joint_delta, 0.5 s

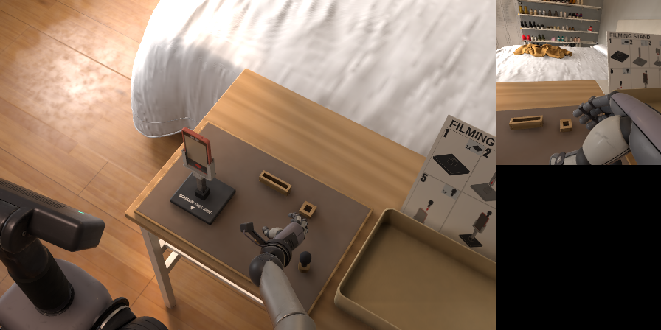R joints 138 64 16 127 8 32 -20, 506 -175 167, 37 60 -71, 86 -50 3, 54, tips 12 6 105, 18 72 105, 3 73 105, -10 73 102. Torso joints 755. Base. Camera -84 -505 1513, 43 30 -85, 57 -82 0

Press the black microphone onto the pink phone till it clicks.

R486607438450452527500500t500500500i500500500m500500500r500500500 B500500500
